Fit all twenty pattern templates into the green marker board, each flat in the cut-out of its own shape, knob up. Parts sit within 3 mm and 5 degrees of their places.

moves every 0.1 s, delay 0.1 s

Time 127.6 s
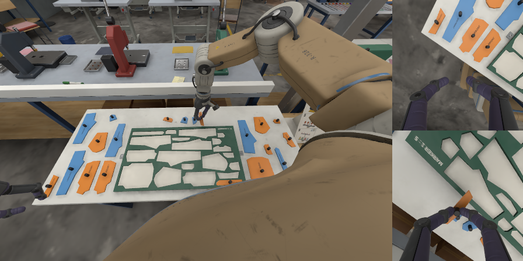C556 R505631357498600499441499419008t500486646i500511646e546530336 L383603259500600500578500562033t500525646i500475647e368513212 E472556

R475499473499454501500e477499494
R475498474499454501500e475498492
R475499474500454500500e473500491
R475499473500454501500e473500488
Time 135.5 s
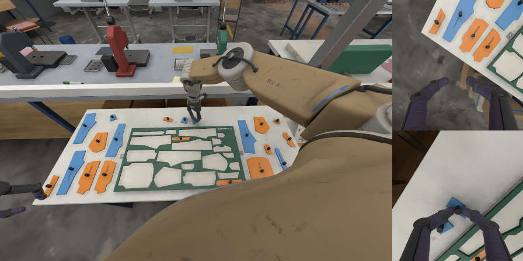C556 R498644368500600500563500422009t500487646i500513646e530546330 L383603259500600500578500562033t500525646i500475647e368513212 E472556

R502500498t500505498i500493497
Rt500508496i500487494
R502499498t500510495i500485493
R502491498500500499500t500510496i500485494
R503482498t500508497i500488495
R504471497500501500500t500504499i500493498
R508467492500506500500t500503499i500494498e519479510
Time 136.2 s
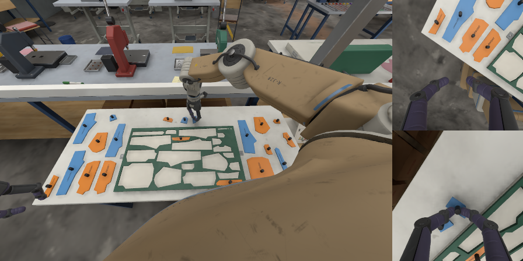C556 R498639368501600500563500422008t500488645i500512646e532541331 L383603259500600500578500562033t500525646i500475647e368513211 E472556

R520476475500520500500t500504499i500493498
R533487459499534500500t500506498i500491497
R539493452499541500500t500507497i500490496
R540497449499544500500t500508497i500488495
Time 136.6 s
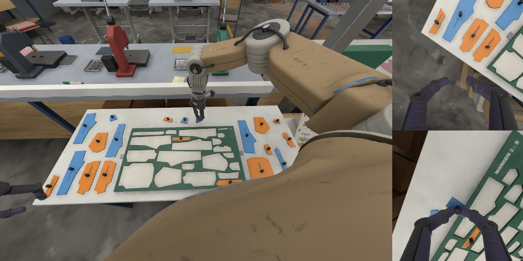C556 R507631356500600501533500406008t500487646i500512646e554537337 L383603259500600500578500562033t500525646i500475647e368513211 E472556

R540499448499545500500t500509496i500487494e546505501
R539499448499545500500t500510496i500485494e536496499
R539500448498545499500e532498497
R540500448498544499500e527499496
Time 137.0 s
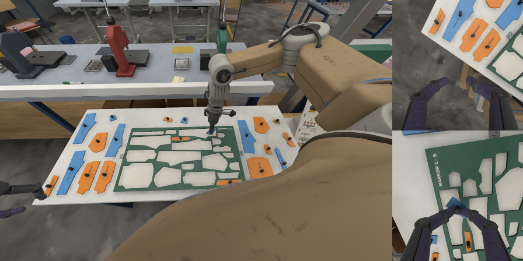C556 R522630335500600501470501405007t500488645i500512646e572537337 L382603259500600500578500562033t500525646i500475647e367513212 E472556

R540501449498544500500e525498495
R538503451498542500500
R526511466498529499500
R514519481498515499500
